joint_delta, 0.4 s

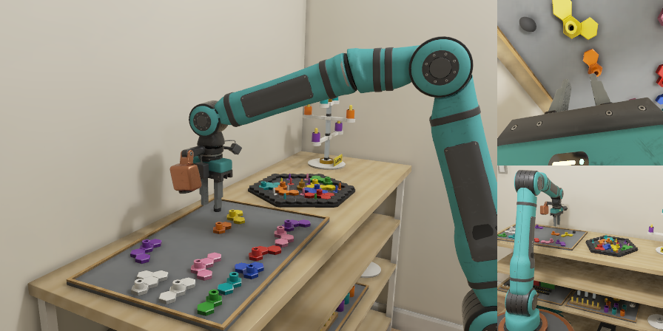R joints 9 13 97 0 70 -73, 759 -114 81, 0 0 -100, -90 44 0, 36. Camera 433 1058 511, 18 -95 -26, -98 -19 0

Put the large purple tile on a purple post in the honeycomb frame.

R425551428504521509500
